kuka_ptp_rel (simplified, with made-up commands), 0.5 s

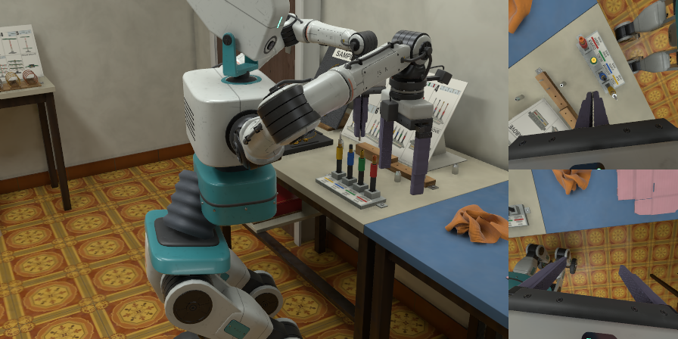R joints 13 118 12 111 126 -102 25, 306 -405 243, 0 0 -100, 0 -100 0, 128. L joints 120 26 -103 96 -64 88 -31, 437 90 158, 1 0 -100, -99 15 -1, 4. Torso joints 194. Base. Camera -241 -1393 718, 22 90 -39, 97 -24 -2

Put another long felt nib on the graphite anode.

L: PTP_REL {A1 1.42, A2 -0.85, A3 2.98, A4 4.13, A5 1.64, A6 0.78, A7 -0.36}
L: GRIP(0.3)
